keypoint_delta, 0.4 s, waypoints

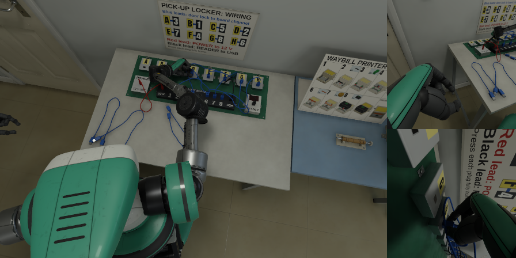R -15 1018 656, 78 61 -12, 23 -11 97, 0, tips 12 37 124, 16 58 127, 6 45 63, -10 43 56, -22 42 51. L -723 846 291, 60 79 -9, -21 5 -98, 9, tips 15 -29 124, 15 -64 126, 7 -43 74, -10 -40 66, -21 -39 59. Base. Camera 1061, 0 95 32, 100 0 0

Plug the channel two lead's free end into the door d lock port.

R495493502499499491502498507t502492500i499507498m500499510r500498509l501497508 L501500499499500497500499506t500500500i501499500m500500500r500500500l501500500 B500500500
